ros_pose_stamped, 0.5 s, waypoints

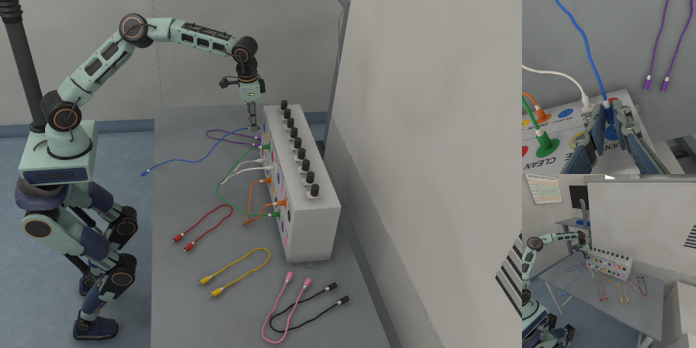R 655 -65 1031, 13 1 -99, 1 100 1, 13. Base. Camera 396 -1431 1972, 16 75 -64, 98 -17 5
pose: {position: {x: 0.6551, y: -0.0654, z: 1.0314}, orientation: {x: 0.004, y: 0.998, z: 0.003, w: 0.067}}
gripper: {position: 0.0133}
base: {forward: 0.0000, left: 0.0000, turn_left: 0.000}

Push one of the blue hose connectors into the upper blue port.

pose: {position: {x: 0.6791, y: -0.0656, z: 1.0328}, orientation: {x: 0.005, y: 0.997, z: 0.004, w: 0.074}}
gripper: {position: 0.0074}
base: {forward: 0.0000, left: -0.0003, turn_left: 0.000}
